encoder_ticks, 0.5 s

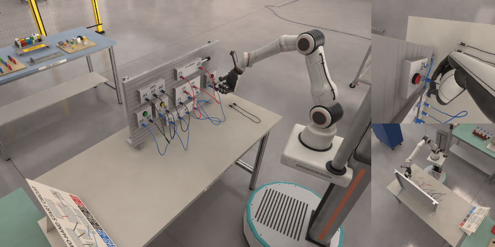R joints 23 26 102 30 39 61, 736 -141 179, 68 61 -42, -6 -52 -85, 0, tips 24 53 155, 26 79 157, 10 63 94, -14 60 83, -31 58 76. Torso joints 531. Base. Camera 130 1257 1093, 39 -68 -63, -86 -51 1
2314,2345,3209,2391,2489,2740,0,24,53,155,26,79,157,10,63,94,-14,60,83,-31,58,76,531,0,0,2048

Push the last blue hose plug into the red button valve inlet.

2311,2366,3177,2377,2497,2754,0,27,70,146,29,64,148,10,63,92,-15,61,81,-31,59,74,531,0,0,2048
